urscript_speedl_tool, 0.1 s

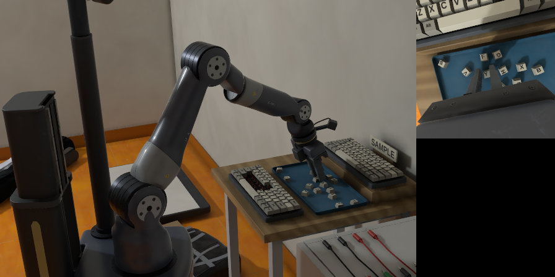R 275 791 1658, 31 94 13, 40 0 -92, 20. Camera 816, -2 37 93, 100 6 0

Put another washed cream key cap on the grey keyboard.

speedl(in_tool([0.000, 0.000, 0.000, 0.00, 0.00, 0.00]), a=5)
rq_move(223)
